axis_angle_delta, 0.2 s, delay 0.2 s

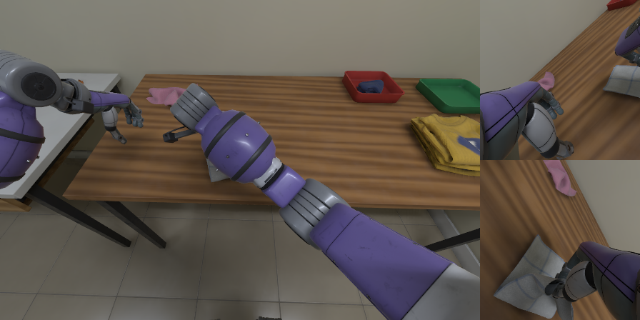R 539 41 85, -13 -36 -92, 98 12 -18, 0, tips 13 39 125, 21 50 126, 3 52 127, -12 44 120. L 539 293 165, 0 1 -100, -97 25 0, 50, tips 15 -15 124, 21 -79 125, 4 -79 126, -13 -79 122. Base. Head 0 52. Camera 168 0 507, 62 0 -78, 0 -100 0

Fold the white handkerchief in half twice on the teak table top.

right position: 2.5 0.9 -1.8; rotation: -0.33 0.95 0.00 6.9; thumb: 0.6 3.9 -2.0; index: -0.2 -2.2 -1.1; middle: 0.2 -1.3 -0.7; ring: 0.1 -0.1 0.0
left position: 0.0 0.0 -0.1; rotation: -0.59 0.76 -0.28 0.1; gripper: 5.0; thumb: 0.0 0.0 0.0; index: 0.0 0.0 0.0; middle: 0.0 0.0 0.0; ring: 0.0 -0.1 0.0
head: -0.1 0.0
